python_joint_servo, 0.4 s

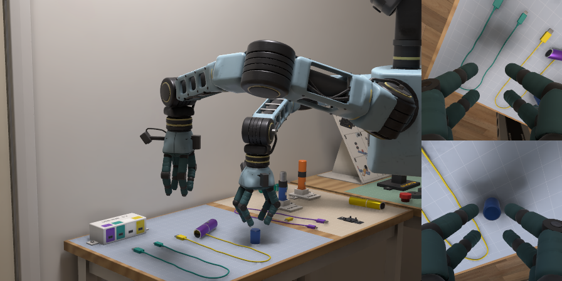R joints 89 3 -104 91 -92 76 48, 387 71 65, 1 0 -100, -76 -65 0, 28, tips 18 -22 131, 19 22 131, -19 22 132, -19 -22 131. L joints 118 42 -125 90 -69 75 -44, 523 241 170, 0 0 -100, 13 -99 0, 29, tips 19 22 131, 19 -23 131, -19 -23 131, -19 23 131. Torso joints 663. Base. Camera -50 1586 536, 34 -92 -17, -94 -35 1
right.servo_j([1.551, 0.055, -1.807, 1.588, -1.605, 1.335, 0.833])
right.gripper.move(0.028)
right.move_thumb(0.018, -0.022, 0.131)
right.move_index(0.019, 0.022, 0.131)
right.move_middle(-0.019, 0.022, 0.132)
right.move_ring(-0.019, -0.022, 0.131)
left.servo_j([2.056, 0.741, -2.182, 1.566, -1.205, 1.318, -0.774])
left.gripper.move(0.029)
left.move_thumb(0.019, 0.022, 0.131)
left.move_index(0.019, -0.023, 0.131)
left.move_middle(-0.019, -0.023, 0.131)
left.move_ring(-0.019, 0.023, 0.131)
torso.move(0.663)
base.move(0.000, 0.000, 0.000)

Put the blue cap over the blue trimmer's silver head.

right.servo_j([1.492, 0.044, -1.852, 1.541, -1.643, 1.284, 0.812])
right.gripper.move(0.009)
right.move_thumb(0.018, -0.010, 0.131)
right.move_index(0.019, 0.012, 0.131)
right.move_middle(-0.019, 0.012, 0.132)
right.move_ring(-0.019, -0.013, 0.131)
left.gripper.move(0.030)
left.move_ring(-0.019, 0.023, 0.130)
